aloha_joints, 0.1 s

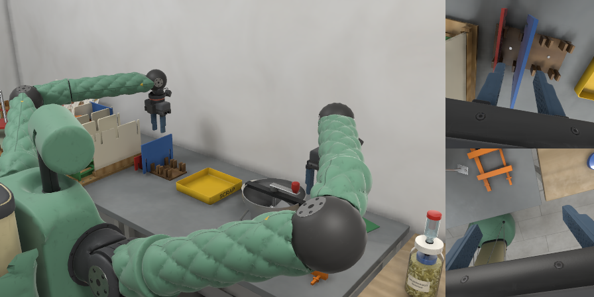R joints -7 119 22 116 -58 89 -147, 579 -461 1117, 0 0 -100, 0 -100 0, 110. L joints 121 59 -116 88 -75 91 28, 815 502 999, -1 0 -100, 4 -100 0, 40. Torso joints 497. Base. Camera -449 -1043 1736, 67 63 -39, 68 -73 -1
[2.110, 1.029, -2.026, 1.540, -1.302, 1.593, 0.494, 0.36, -0.115, 2.075, 0.390, 2.027, -1.015, 1.557, -2.559, 1.00, 0.497, 0.000, 0.000, 0.000]

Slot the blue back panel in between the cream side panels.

[2.089, 1.018, -2.024, 1.537, -1.309, 1.569, 0.501, 0.36, -0.112, 2.074, 0.390, 2.028, -1.015, 1.558, -2.558, 1.00, 0.497, 0.000, 0.000, 0.000]
